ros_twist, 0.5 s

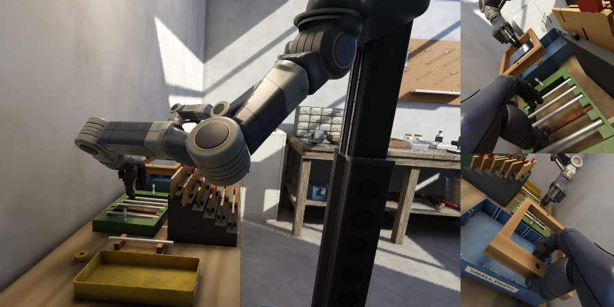R 558 -263 120, 0 21 -98, -2 98 21, 25, tips 15 27 124, 23 67 125, 7 67 126, -10 43 56, -22 42 51. L 536 107 94, 0 -21 -98, -2 98 -21, 37, tips 15 -21 124, 23 -73 125, 6 -73 126, -10 -40 66, -22 -40 59. Base. Camera 209 765 369, 9 -97 -21, -99 -10 7

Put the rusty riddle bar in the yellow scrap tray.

right_twist: {linear: {x: 0.000, y: 0.002, z: 0.001}, angular: {x: 0.00, y: 0.00, z: 0.00}}
right_gripper: {position: 0.010}
right_thumb: {thumb_x: 0.000, thumb_y: 0.000, thumb_z: 0.000}
right_index: {index_x: 0.000, index_y: 0.000, index_z: 0.000}
right_middle: {middle_x: 0.000, middle_y: 0.000, middle_z: 0.000}
right_ring: {ring_x: 0.000, ring_y: 0.000, ring_z: 0.000}
right_little: {little_x: 0.000, little_y: 0.000, little_z: 0.000}
left_twist: {linear: {x: 0.001, y: 0.001, z: -0.010}, angular: {x: 0.00, y: 0.00, z: 0.00}}
left_gripper: {position: 0.032}
left_thumb: {thumb_x: 0.000, thumb_y: -0.006, thumb_z: 0.000}
left_index: {index_x: 0.000, index_y: 0.008, index_z: 0.000}
left_middle: {middle_x: 0.000, middle_y: 0.010, middle_z: -0.002}
left_ring: {ring_x: 0.000, ring_y: 0.000, ring_z: 0.000}
left_little: {little_x: 0.000, little_y: 0.000, little_z: 0.000}
cmd_vel: {linear: {x: 0.000, y: 0.000}, angular: {z: 0.000}}
